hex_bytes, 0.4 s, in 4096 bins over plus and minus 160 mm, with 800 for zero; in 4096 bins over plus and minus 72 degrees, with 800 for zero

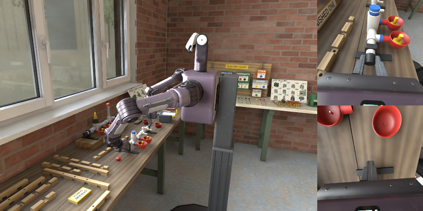R -59 645 1717, 1 100 2, 95 0 -32, 0. L -201 644 1298, 25 59 77, 95 -1 -31, 25. Base. Camera 692, 1 27 96, 100 -2 0

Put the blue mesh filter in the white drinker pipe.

83980C801800800800FFF7D88007C47FF8047FC990800800800
